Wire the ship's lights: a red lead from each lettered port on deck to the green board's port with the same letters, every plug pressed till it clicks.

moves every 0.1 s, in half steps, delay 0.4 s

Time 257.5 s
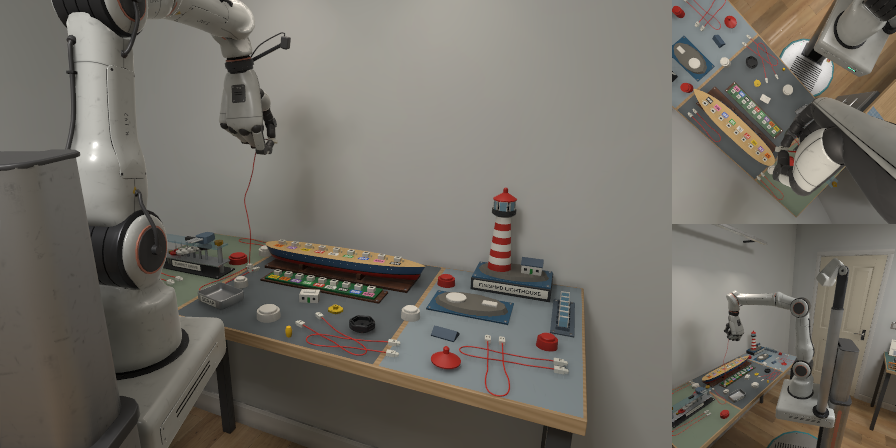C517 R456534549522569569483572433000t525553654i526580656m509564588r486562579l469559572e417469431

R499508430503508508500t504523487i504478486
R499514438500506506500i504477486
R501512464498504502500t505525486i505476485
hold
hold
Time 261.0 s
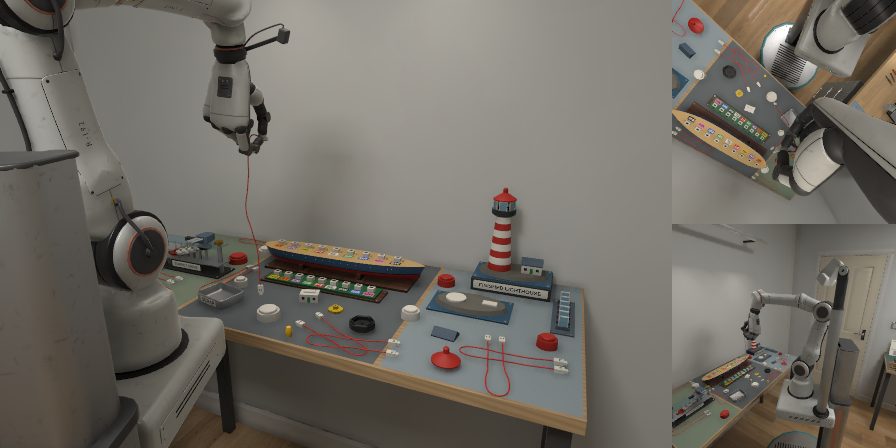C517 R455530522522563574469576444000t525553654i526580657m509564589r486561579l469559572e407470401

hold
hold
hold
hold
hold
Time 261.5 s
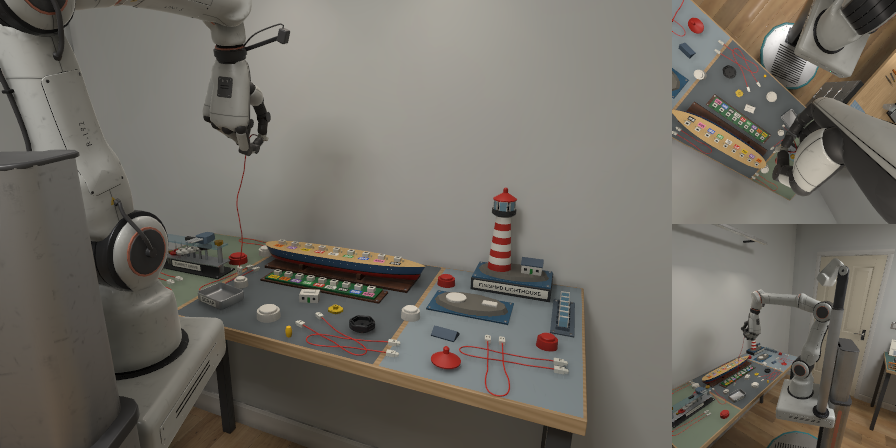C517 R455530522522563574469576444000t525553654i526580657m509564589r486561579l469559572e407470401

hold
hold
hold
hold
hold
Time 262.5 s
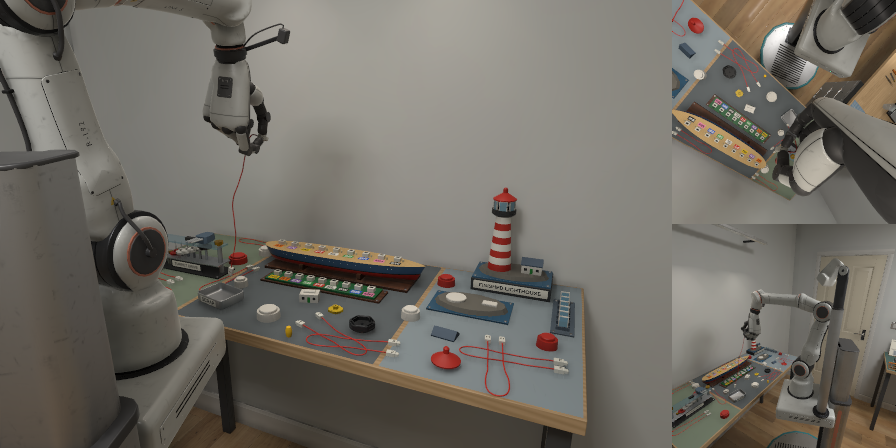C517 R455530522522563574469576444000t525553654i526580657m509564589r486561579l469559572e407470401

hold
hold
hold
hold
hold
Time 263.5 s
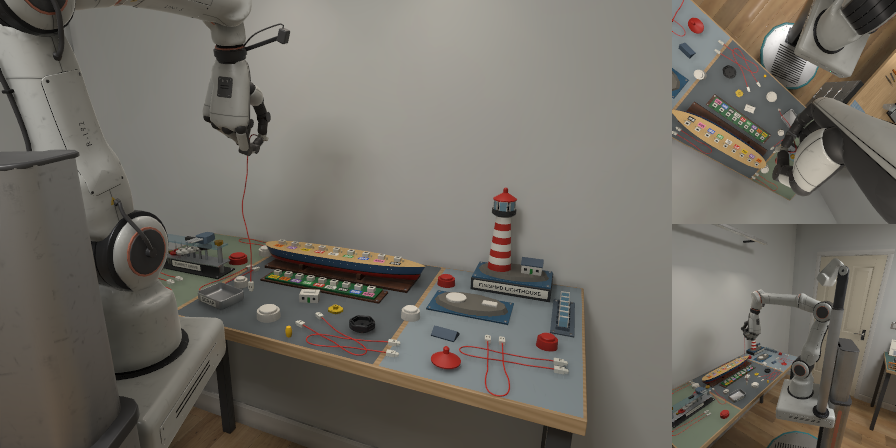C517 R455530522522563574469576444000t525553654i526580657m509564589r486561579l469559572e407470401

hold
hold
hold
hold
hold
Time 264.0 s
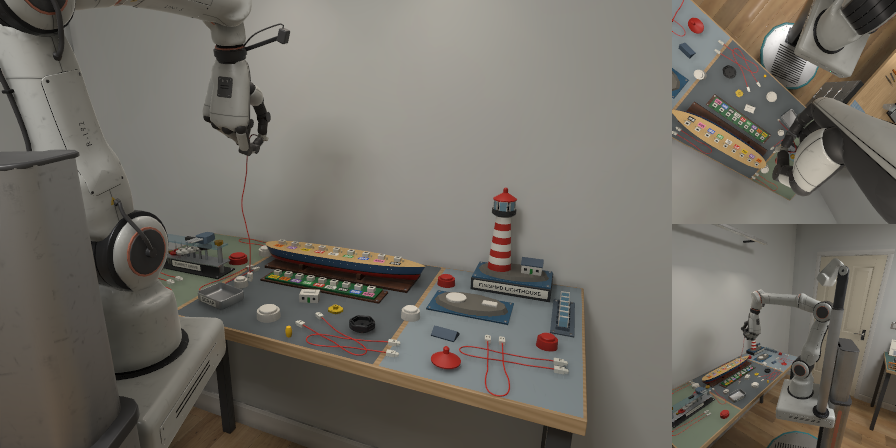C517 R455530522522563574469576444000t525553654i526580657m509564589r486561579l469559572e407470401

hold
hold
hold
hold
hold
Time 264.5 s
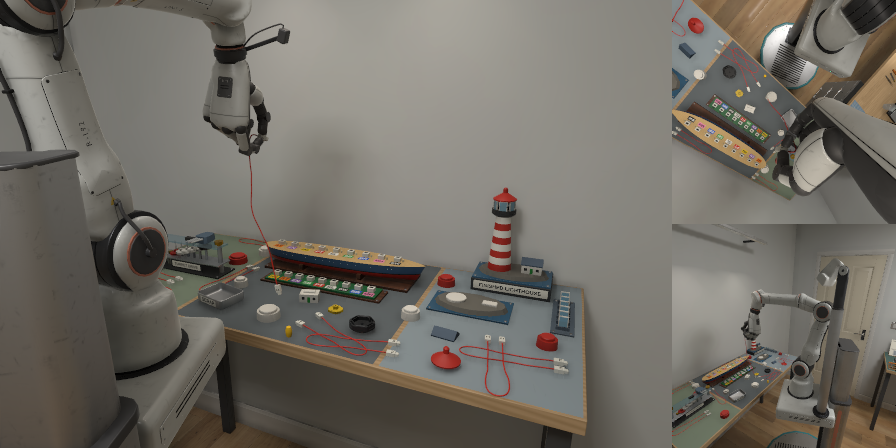C517 R455530522522563574469576444000t525553654i526580657m509564589r486561579l469559572e407470401

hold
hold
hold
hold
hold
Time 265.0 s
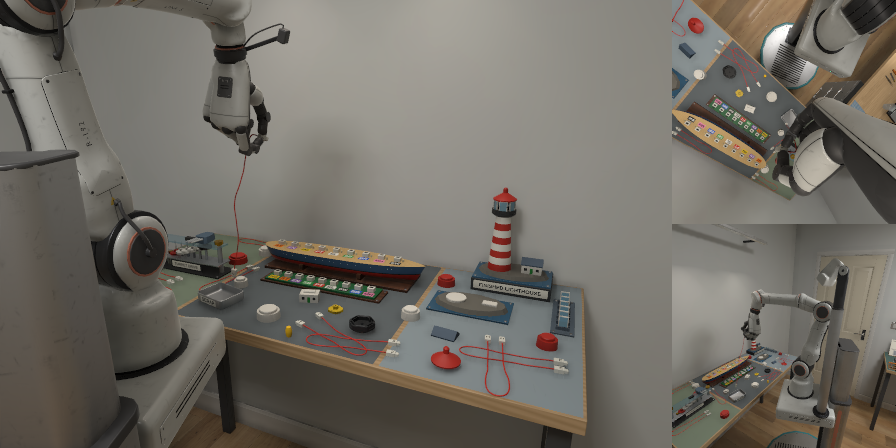C517 R455530522522563574469576444000t525553654i526580657m509564589r486561579l469559572e407470401

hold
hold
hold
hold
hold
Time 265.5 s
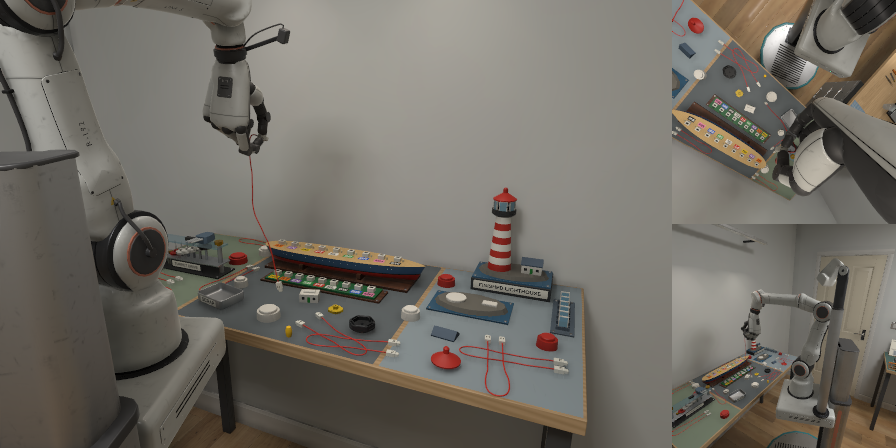C517 R455530522522563574469576444000t525553654i526580657m509564589r486561579l469559572e407470401

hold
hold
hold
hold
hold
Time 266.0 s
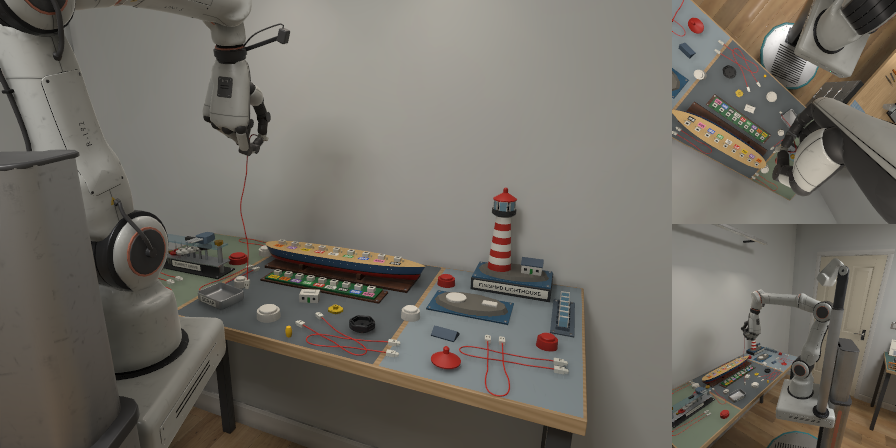C517 R455530522522563574469576444000t525553654i526580657m509564589r486561579l469559572e407470401

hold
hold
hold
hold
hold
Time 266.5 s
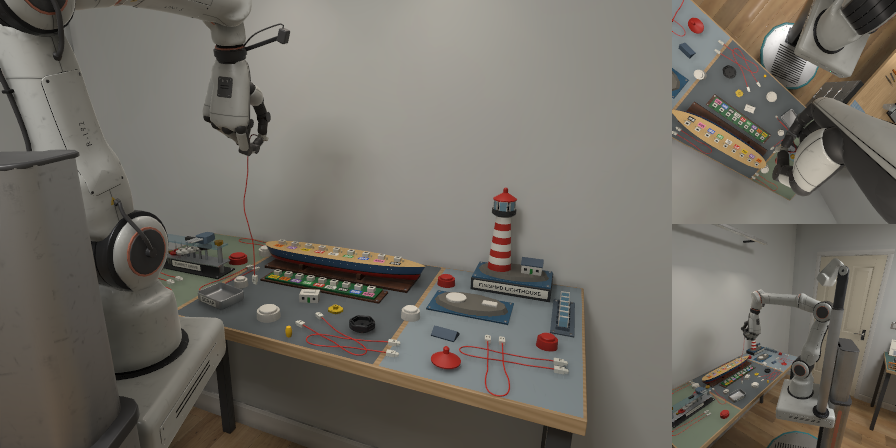C517 R455530522522563574469576444000t525553654i526580657m509564589r486561579l469559572e407470401

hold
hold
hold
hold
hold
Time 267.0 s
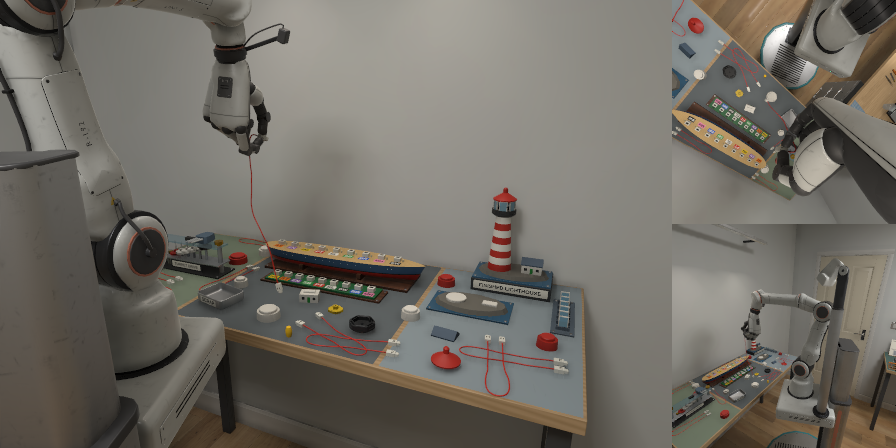C517 R455530522522563574469576444000t525553654i526580657m509564589r486561579l469559572e407470401

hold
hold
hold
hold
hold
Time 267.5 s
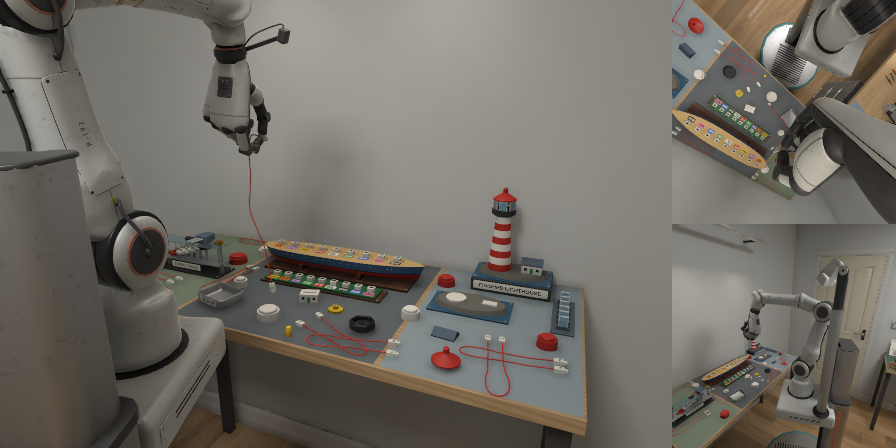C517 R455530522522563574469576444000t525553654i526580657m509564589r486561579l469559572e407470401

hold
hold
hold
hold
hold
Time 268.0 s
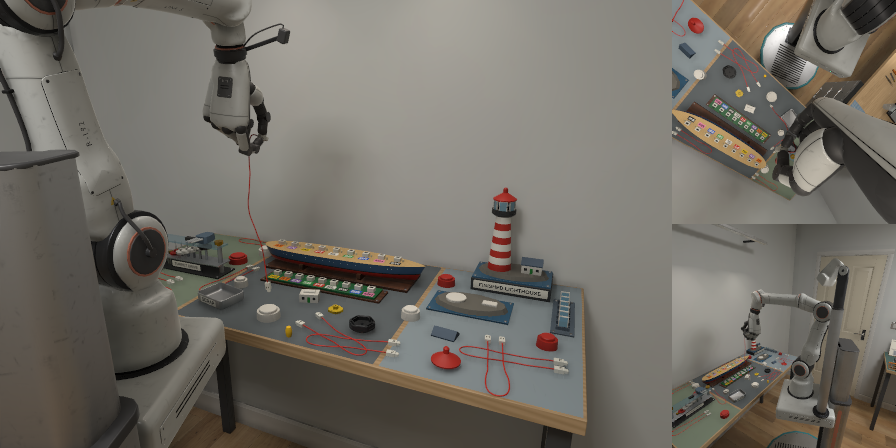C517 R455530522522563574469576444000t525553654i526580657m509564589r486561579l469559572e407470401

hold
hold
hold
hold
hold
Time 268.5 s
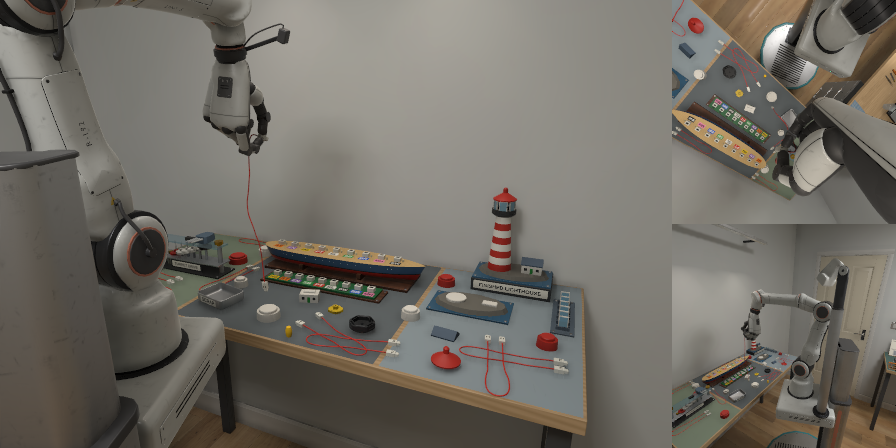C517 R455530522522563574469576444000t525553654i526580657m509564589r486561579l469559572e407470401

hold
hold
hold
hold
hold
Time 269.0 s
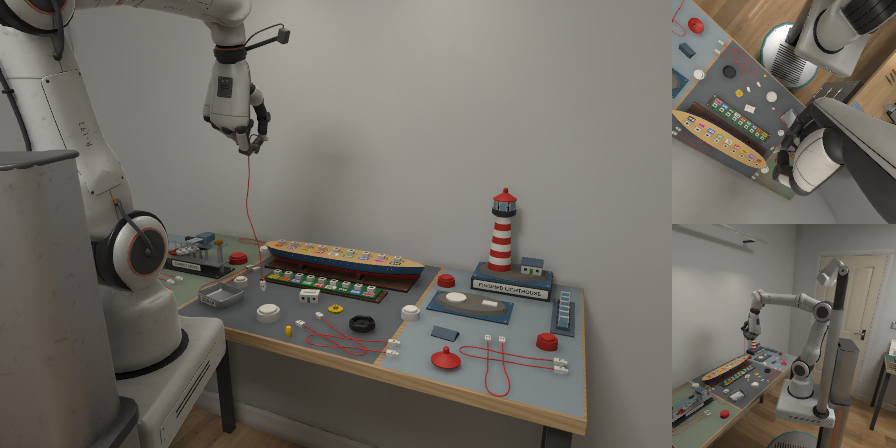C517 R455530522522563574469576444000t525553654i526580657m509564589r486561579l469559572e407470401

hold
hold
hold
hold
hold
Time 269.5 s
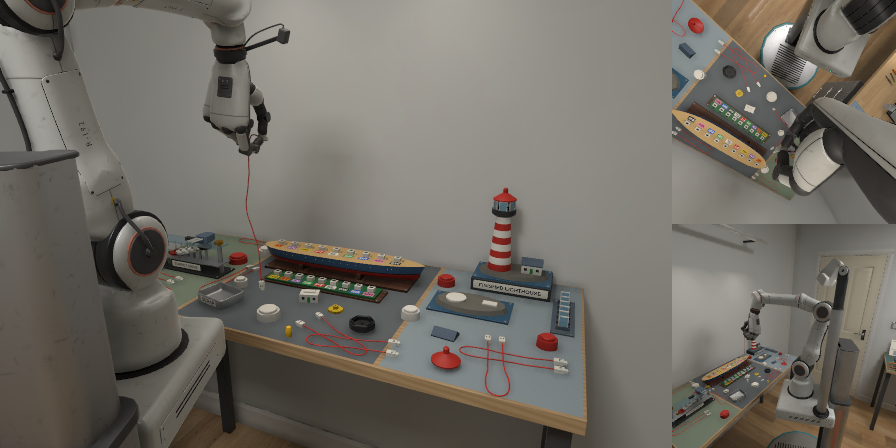C517 R455530522522563574469576444000t525553654i526580657m509564589r486561579l469559572e407470401

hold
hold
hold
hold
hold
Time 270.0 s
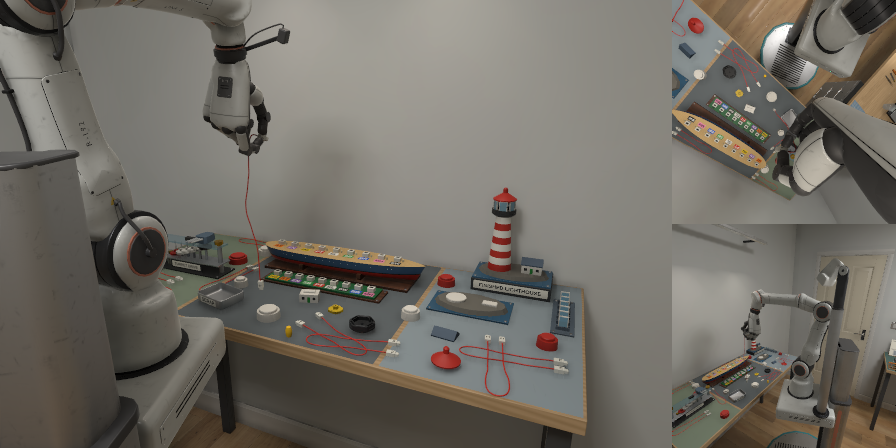C517 R455530522522563574469576444000t525553654i526580657m509564589r486561579l469559572e407470401

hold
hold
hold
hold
R491500487
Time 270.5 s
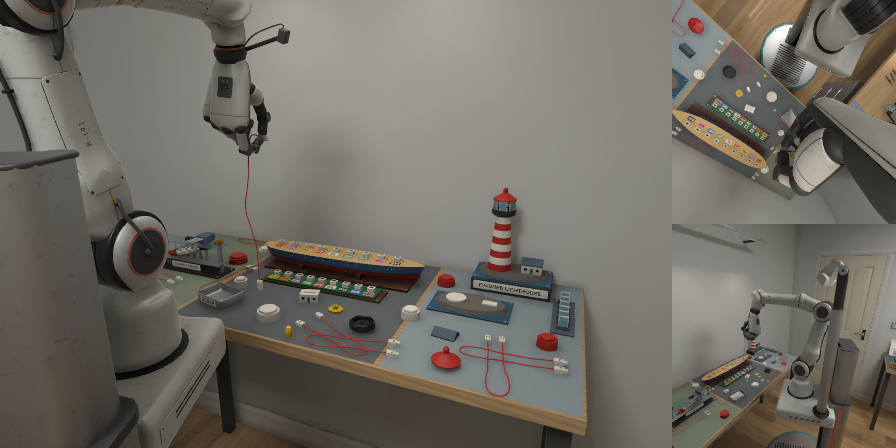C517 R455530522522563574469576444000t525553654i526580657m509564589r486561579l469559572e407470401

R484502477
R486502479
R493506490
R496506496
R496510494
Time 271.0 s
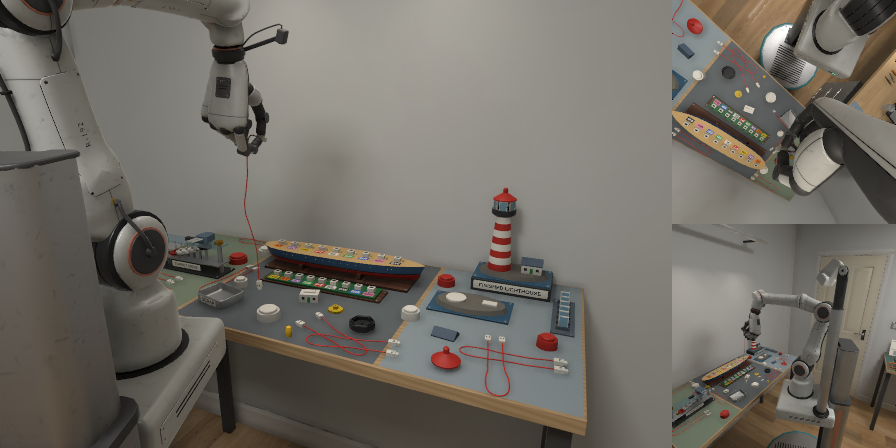C517 R454530521522563574468576444000t525553654i526580657m509564589r486561579l469559572e406471399

R489526485
R484544477
R489550487
R498552502t502514493i503486492
R506554520t502517492i503484491
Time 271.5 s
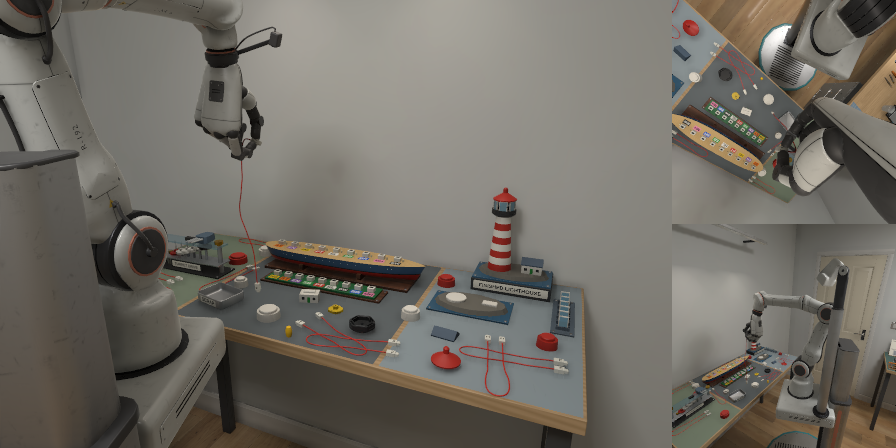C517 R451532518522563574469577444000t525553654i526580657m509564589r486561579l469559572e405472395

R508552531t503519490i504482489
R507550538494498506500t503522488i504479487
R505548540491500511500t504524487i505477486
R506552546494506523500t504525486i505476485
R506558550501512534500
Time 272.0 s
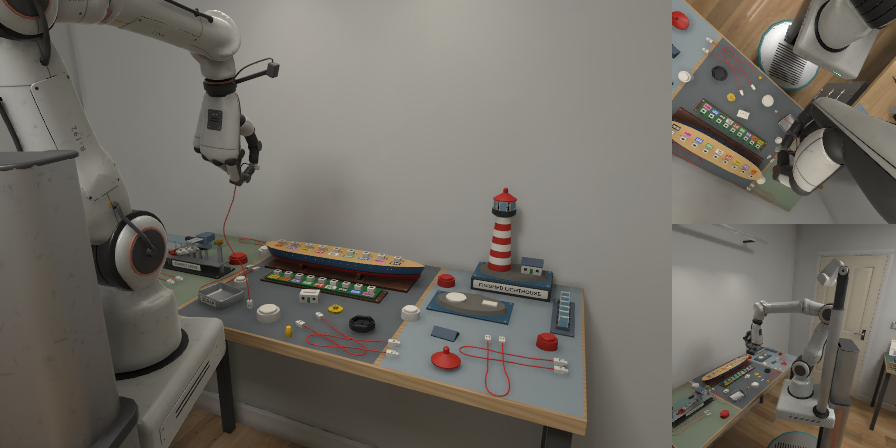C517 R450547518522563574469577444000t525553654i526580657m509564589r486561579l469559572e405472394

R508558548507518542500
R507554542512522545500
R507548538516524545500
R507542534517526543500
R504540530519528543500
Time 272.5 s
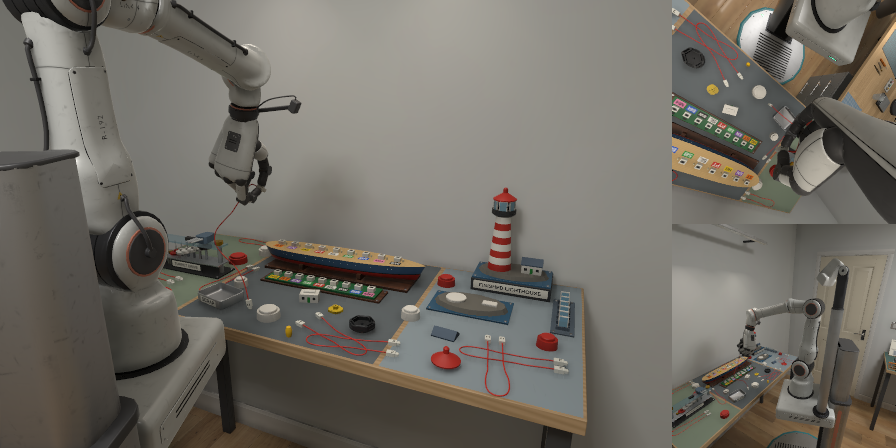C517 R451562531513570570450566444000t524553654i526580657m509564589r486561579l469559572e412468413

R502540528519530543500
R504540528519532539500
R502542528519534539500
R502544530519536537500
R502546530519538535500
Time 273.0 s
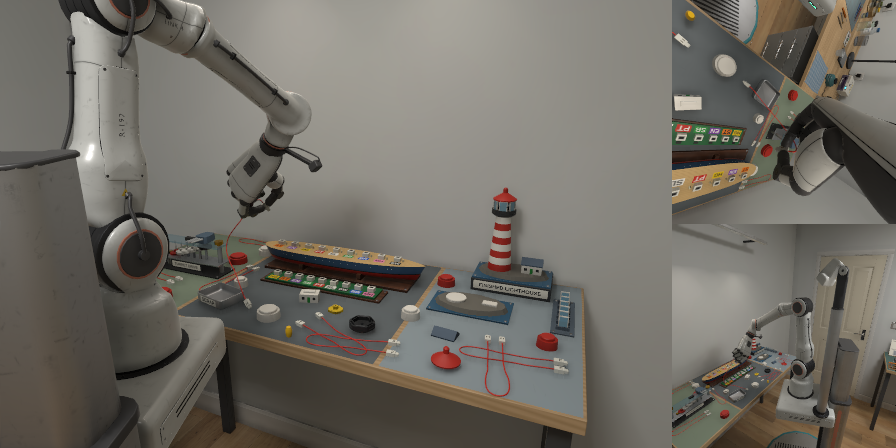C517 R452575541504563578415543469000t524553654i526580657m509564589r486561579l469559572e421469429

R501550534516540531500
R501556538514542529500
R499562542510542525500
R499570542506538520500
R499572540503530512500
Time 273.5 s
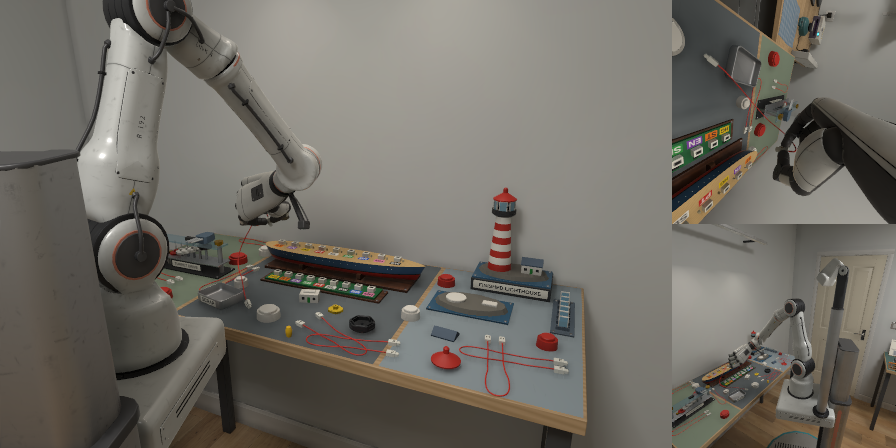C517 R453587550512553584401512506000t524553654i526580657m509564589r486561579l469559572e431472439

R498574532499524508500
R500568520496514506500
R501556508496506504500
R500542502496502502500
R498532500496500502500
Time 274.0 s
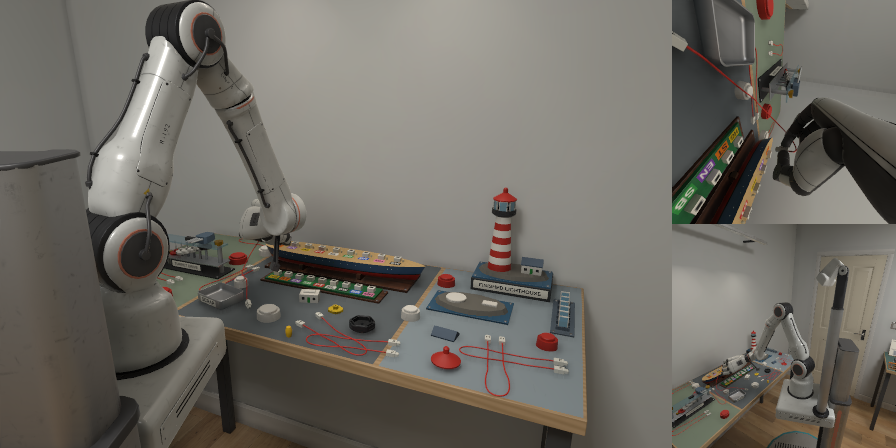C517 R454607562530553579408493539000t524553654i526580657m509564589r486561579l469559572e439479455

R500514500t505523487i505478486
R500502498t504519490i503482489m500501499r500501498l500501499
Rt503515492i503486492m500501497r500501497l500501498
Rt502511494i501489494m500501498r500501498
Rt502511495m500499500l501500500
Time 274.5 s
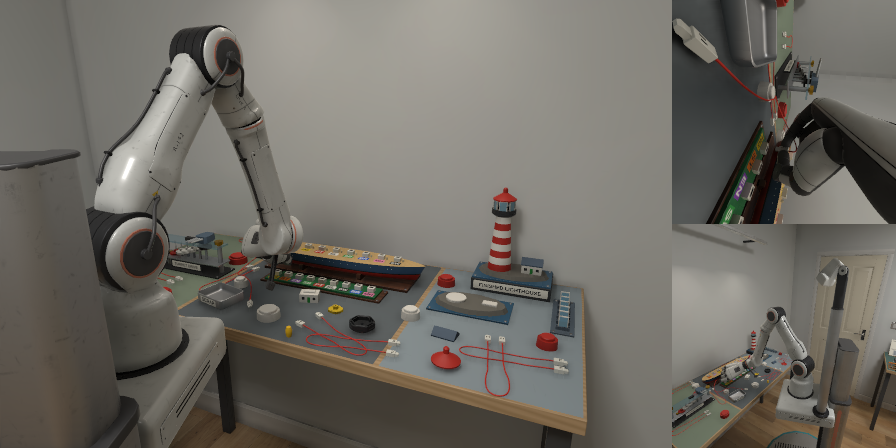C517 R454620564532558575411491544000t524553654i526580657m509564589r486561579l469559572e443487467

Rm500499502r499500501l501500501
hold
hold
hold
hold
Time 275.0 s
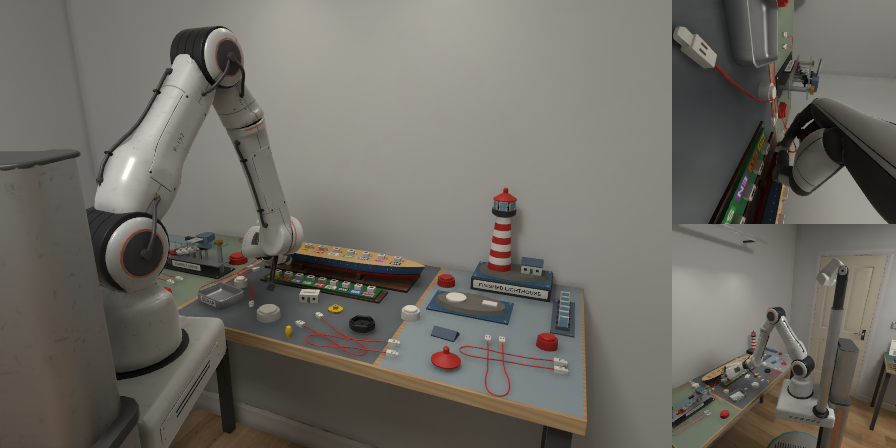C517 R454620564532558575411491544000t525553654i527580657m509564587r486562577l468560570e444487467

R502504496
R502510496502498498500
R502512496
R502510496502498500500
R502508498
R500506500
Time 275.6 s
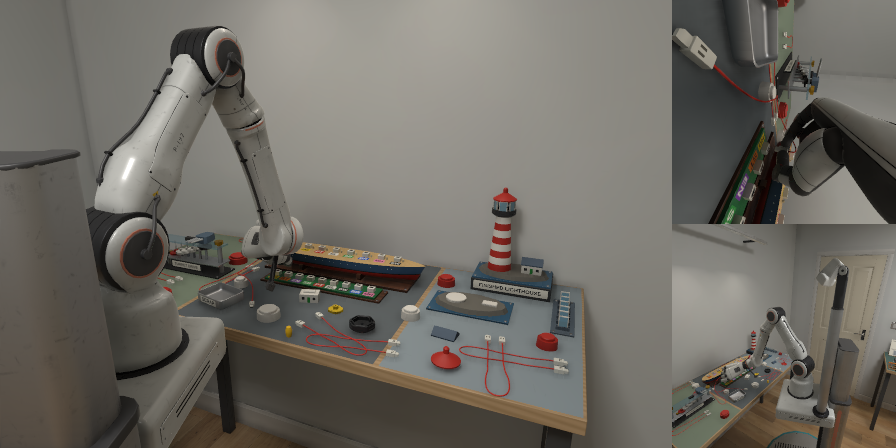C517 R455621564532558575411492544000t526553654i527580657m509564588r485562578l468560571e444488467

R500502498
R500502494t502513494i501488494m500500501r500499501l501499501
R500502496t503516492i502485492
R500502500t502513494i502488494
Rt503516492i503486492
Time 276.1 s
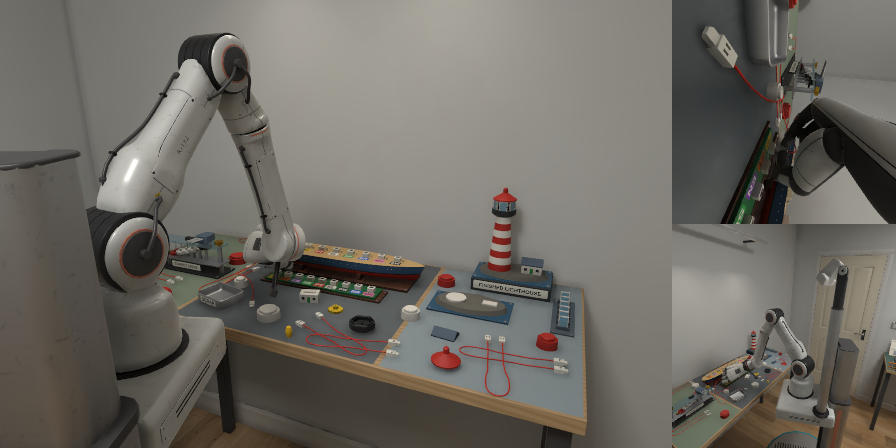C517 R455623564531556577410492543000t525553654i527580656m509564588r485562578l468560571e446490469

R500502500t503518491i503483491
R500502498t503521489i504481489
Rt504523487i505479487
Rt504525486i505477486
hold
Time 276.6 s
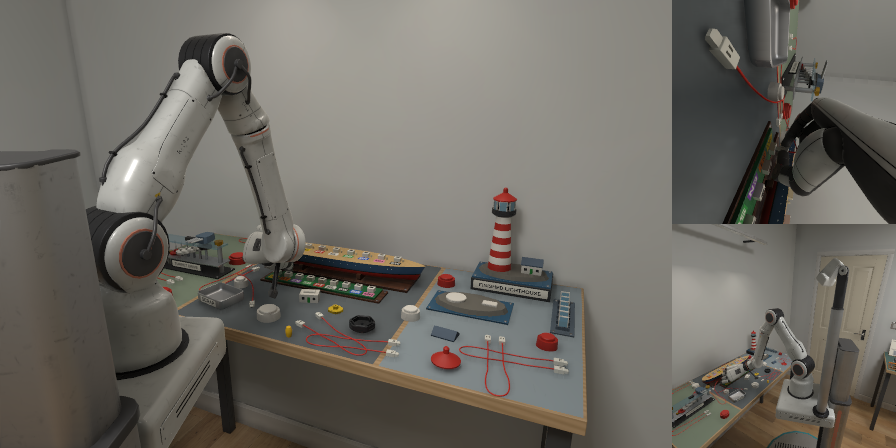C517 R455624563531556577410492543000t525553654i526580656m509564589r485561579l468559572e446490469

hold
R502500498
hold
R502502498
R502504500
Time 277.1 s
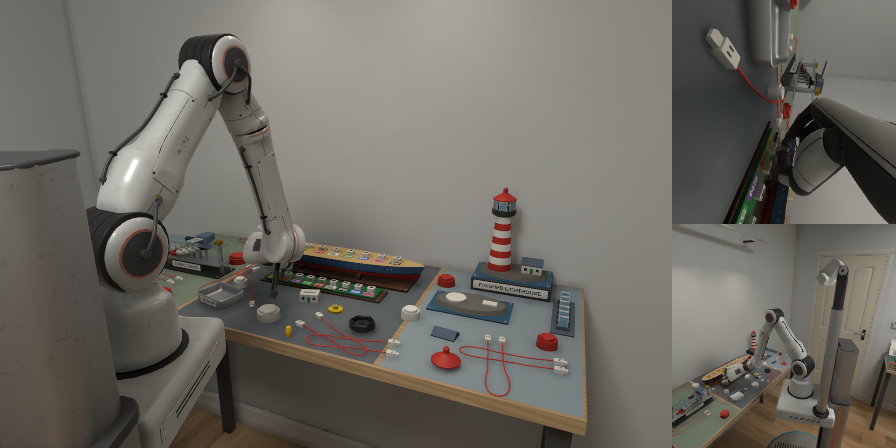C517 R455624563531556577410492543000t525553654i526580656m509564589r485561579l468559572e446490469

R502506500
R502508498
hold
R502508500
hold
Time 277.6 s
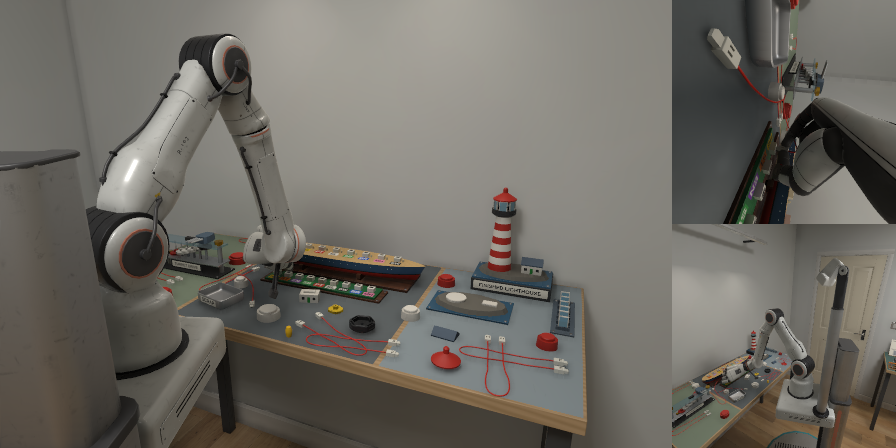C517 R455624563531556577410491543000t525553654i526580656m509564589r485561579l468559572e446490469

hold
R500510500
R500512500
R500512500
R502514500
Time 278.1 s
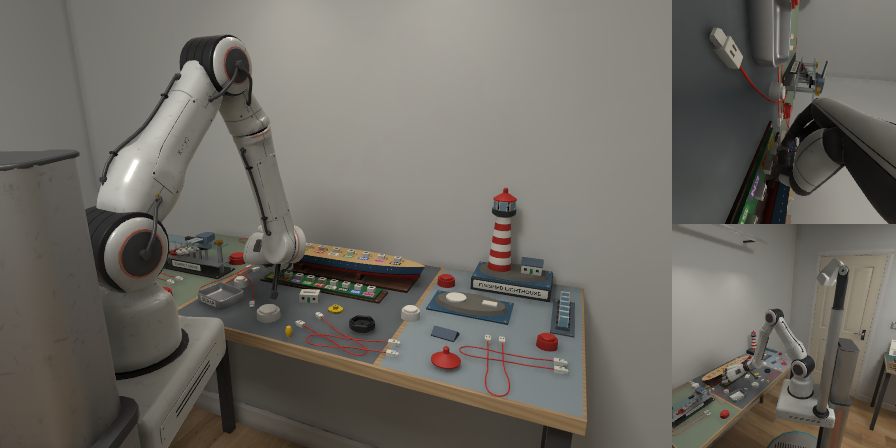C517 R455624563531556577410491543000t525553654i526580656m509564589r485561579l468559572e446491470

R502514500496500500500
R502514500492500503500t504524487i505476485
R502514500
hold
hold
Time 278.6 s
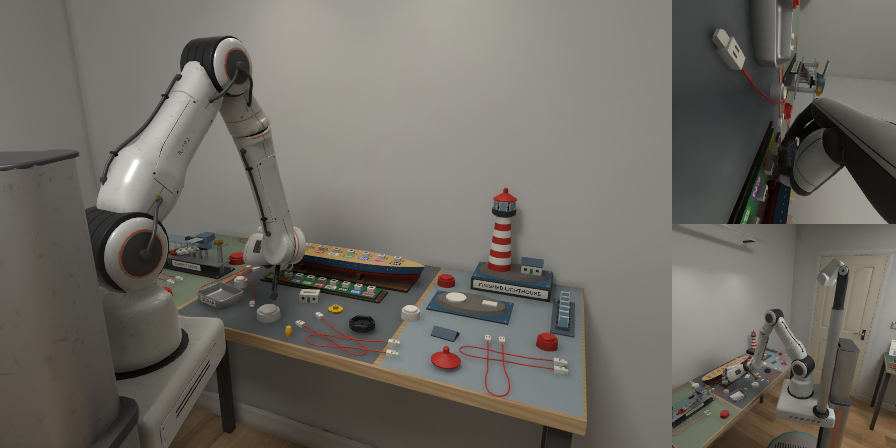C517 R455625563531556577410491543000t523554653i526580656m509564589r485561579l468559572e447491470

R502506500t505518491i504481489
R500500500t501506498i501493497
Rt500499500i501500500
R502500500t500499500i500501500
Rt500498500i500501500
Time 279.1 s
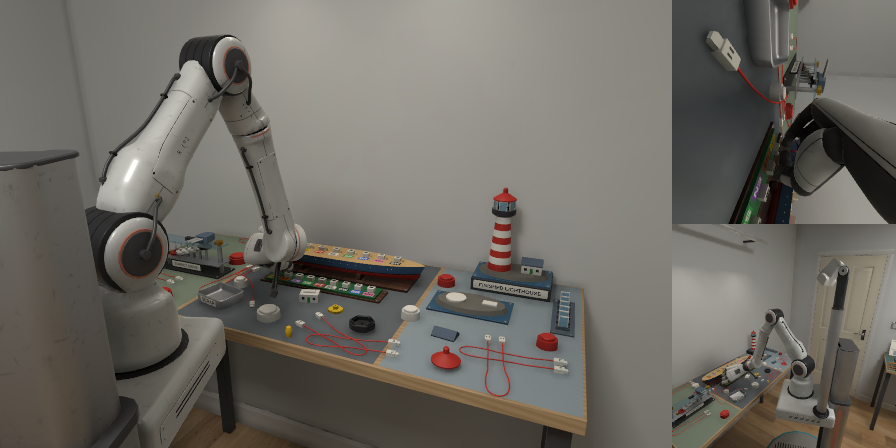C517 R455625563530559575410491543000t522554653i526580656m509564589r485561579l468559572e446491470

R502498500t500498500i499502500
R500490500494500502500t500497500i500503500
R500480500490500507500i500503499
R500474500489500509500t501499500m500499503r500499502l500499502
R502476498488500507500t502499501m500499508r500498506l501498505
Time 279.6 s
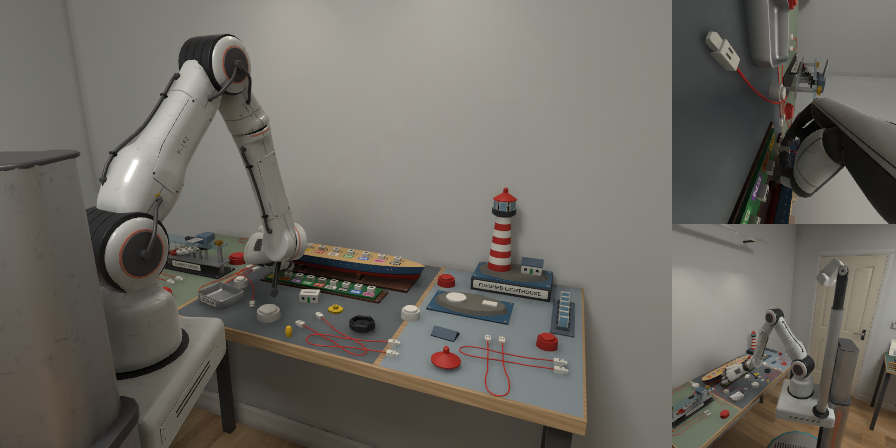C517 R455625563530560574410492543000t522552653i526582657m509564589r485561579l468559572e446490469

R502484498492500505500t502499501m500499508r500499504l502496506
Rt501499501m500500509r500498509l501498507
Rm500499508
R500498500t501499500m500498505r500499506l501500505
Rt501503500i500498500m499500504r500499504l501500504
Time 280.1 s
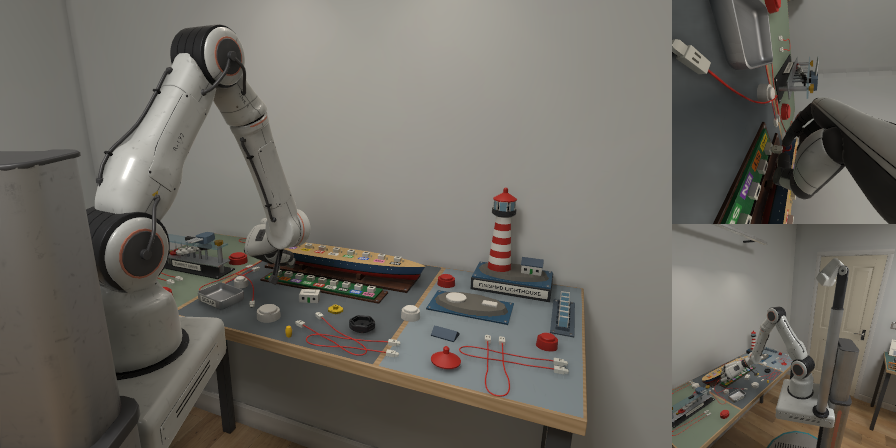C517 R455621563527567569411490544005t523549653i526586656m509563593r485560582l468558575e444486466

Rt501505500i500496500
hold
Rt500503500i500496500
Rt499502500i500496500
Rt499503500i500495500
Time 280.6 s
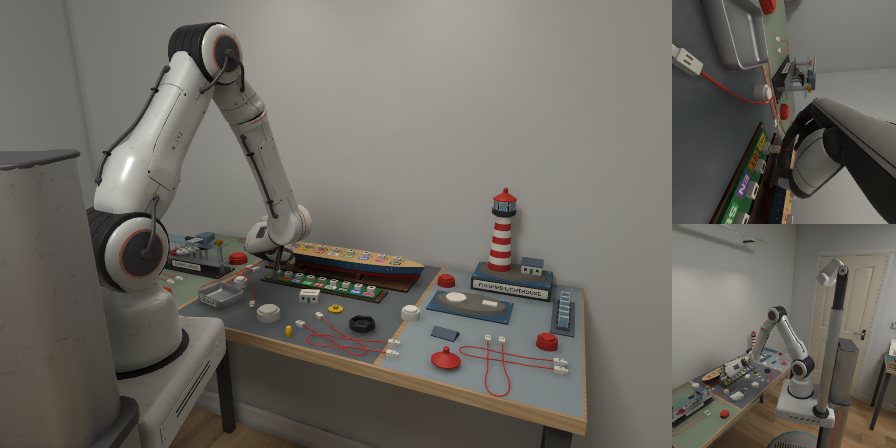C517 R455621563526568569411490544004t524548654i526586656m509561604r486557592l469555584e443486465

Rt500503500i501495500
Rt500504500i500495500
Rt500500499i500499499
Rt501507496i501492495m500500498r500501498l501500498
Rt502514492i503485491m500500495r500500496l501500496
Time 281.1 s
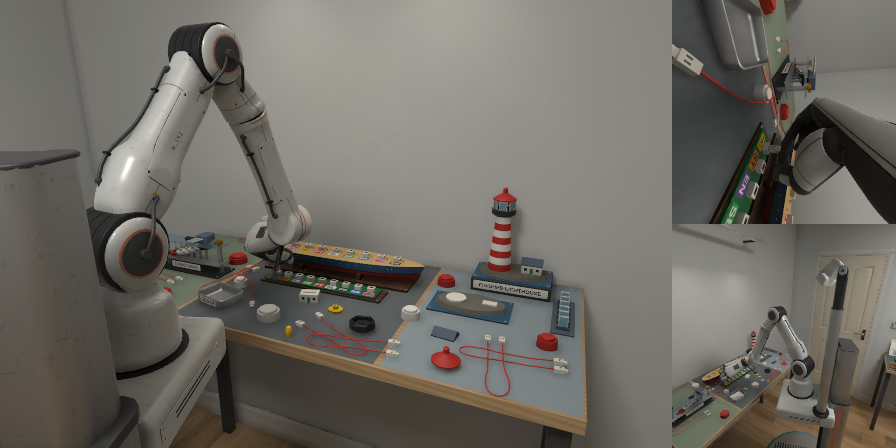C517 R455621563526568569411490544000t524554654i526580657m508562605r486557594l469556585e443486465

Rt503519490i504481489r500500496
R500498498m500500495r500500496l501501496
Rm500500496r500500496l501501496
Rm500500496r500501496
Rm500500496r500501496l500501497
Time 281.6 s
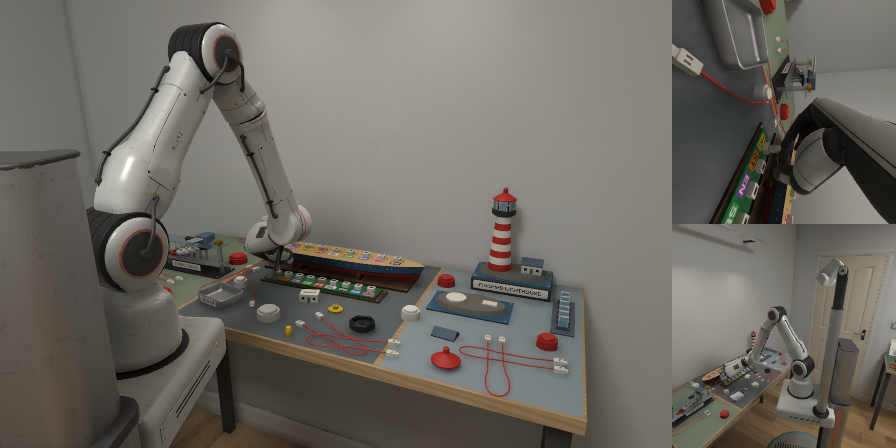C517 R455621563526568569411490544000t524555655i526579657m509562603r486557592l470556583e443486465

R500500498m500500496r500501496l500501497
R500502498m500500496r500501496l500501497
R500504498m500500496r500501497l500501497
R500506498
R500508498m500502498r499502498l500501498
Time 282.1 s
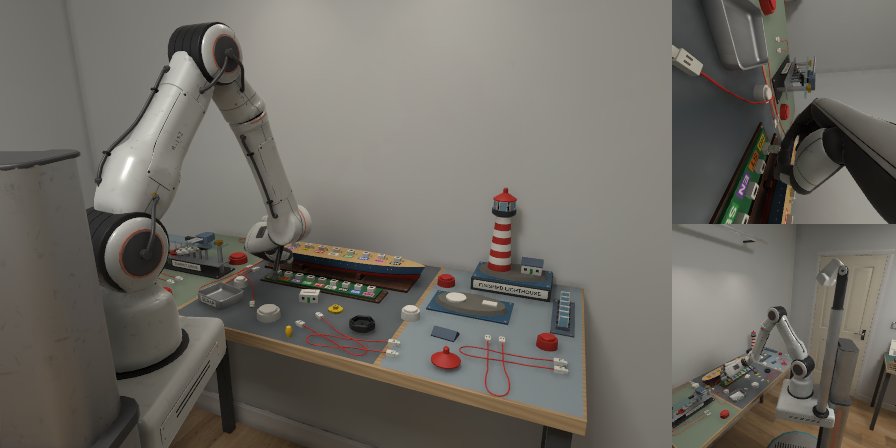C517 R455621563526568569411490544000t524555655i526579658m509562596r486557585l470557577e443486465

R500510498
R500512498
R502514498i504480488m500500499r500502499
R502514496
hold
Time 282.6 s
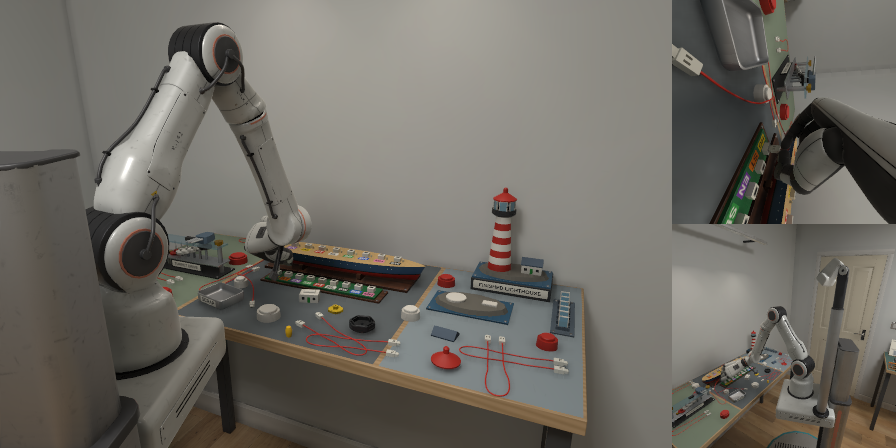C517 R455621564526568569411490544000t523556654i526580658m509563590r486559581l469559573e443486465

R500512494
hold
hold
R500512498
hold
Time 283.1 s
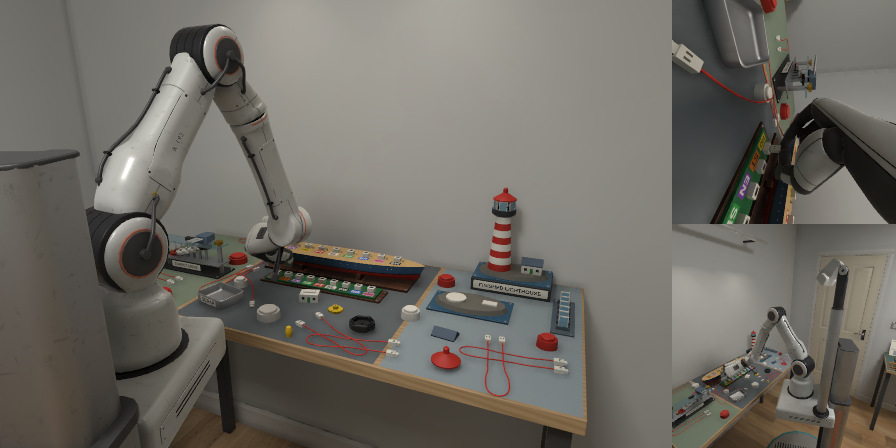C517 R455621564526567569411489544000t523556654i527580659m509564589r486561579l469559572e444487466

R500514498
R500516498
R500518498
R500522498
hold
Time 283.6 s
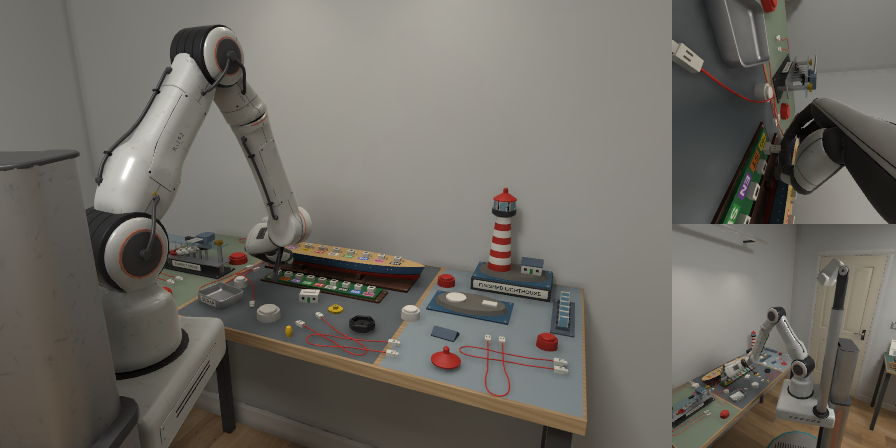C517 R455621564526568569411489544000t522556654i527580658m509564589r486561579l469559572e444487466

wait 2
R500518498
R502518498
R502520498
R502522498
R502522498498500498500
